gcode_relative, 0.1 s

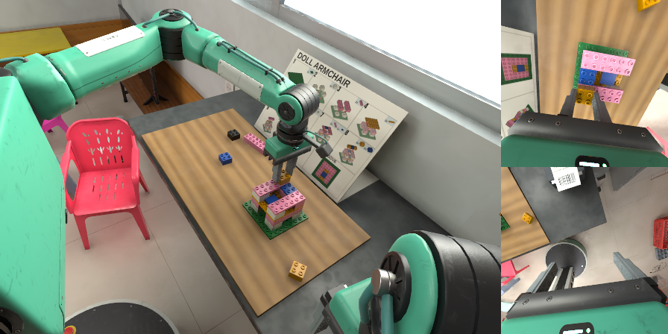R 442 -334 268, 0 0 -100, 0 -100 0, 110. L 615 100 111, 1 1 -100, -98 -18 -1, 31. Base. Camera 288 -346 642, 34 64 -69, 92 -39 8

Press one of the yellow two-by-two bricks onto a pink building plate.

T2 G91 G1 X-0.3 Y0.1 Z-3.4 A0.0 B0.0 C0.0 S21.1
